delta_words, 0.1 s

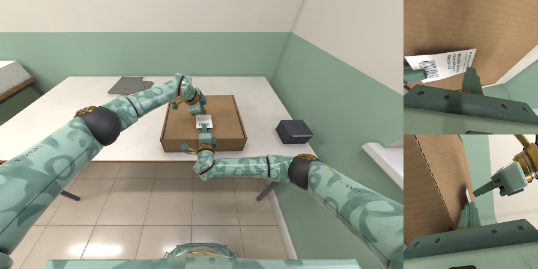R 12 446 434, -2 7 100, -2 -100 7, 0. L 11 428 528, 40 84 36, -2 -38 93, 0. Base. Head 0 49. Camera 566, 0 75 66, 100 0 0

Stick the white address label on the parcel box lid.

R right 0 close 1 L down 3 open 1 B500500500
